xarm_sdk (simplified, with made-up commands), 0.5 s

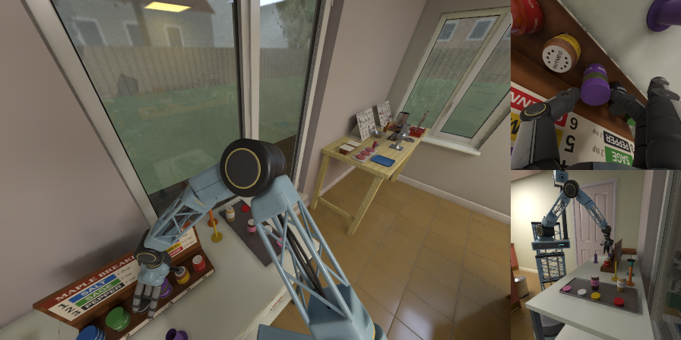R 269 669 136, -4 22 -97, -100 -4 3, 51, tips 0 -39 176, 30 102 174, 0 35 178, -30 96 176. Base. Camera 27 219 929, 81 14 -57, 17 -99 0
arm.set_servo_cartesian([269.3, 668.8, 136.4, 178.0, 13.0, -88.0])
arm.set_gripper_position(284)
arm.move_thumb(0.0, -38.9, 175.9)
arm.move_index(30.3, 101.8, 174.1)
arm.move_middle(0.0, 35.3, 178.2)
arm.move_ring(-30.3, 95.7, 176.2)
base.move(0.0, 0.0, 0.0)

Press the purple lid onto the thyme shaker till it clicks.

arm.set_servo_cartesian([269.4, 668.4, 117.4, 178.0, 13.0, -88.0])
arm.set_gripper_position(200)
arm.move_thumb(0.0, -33.0, 174.9)
arm.move_index(30.3, 107.7, 169.5)
arm.move_middle(0.0, 25.8, 176.2)
arm.move_ring(-30.3, 95.6, 176.3)
base.move(0.3, 0.0, 0.0)
